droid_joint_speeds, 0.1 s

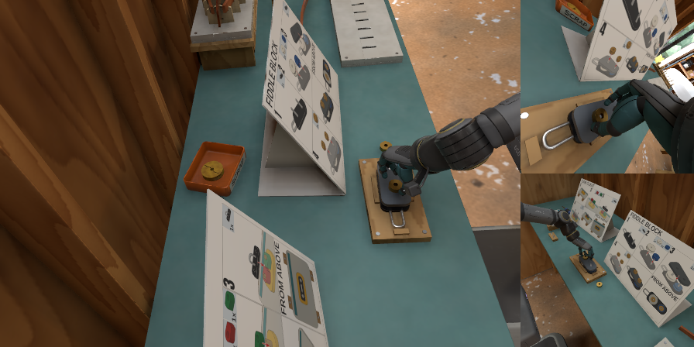R joints -58 30 -39 98 -22 57 96, 497 104 64, -1 0 -100, 49 -87 -1, 25, tips 13 14 105, 13 65 105, 6 37 62. Torso joints 463. Base. Camera 676 622 724, 10 -65 -76, -99 -2 -12

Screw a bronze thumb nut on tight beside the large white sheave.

[0.53, -0.62, 0.32, 0.65, -0.19, -1.35, -1.79, 0.70, 0.000, 0.000, 0.000, 0.000, 0.000, 0.000, 0.000, 0.000, 0.000, 0.000, 0.000, 0.000, 0.00]
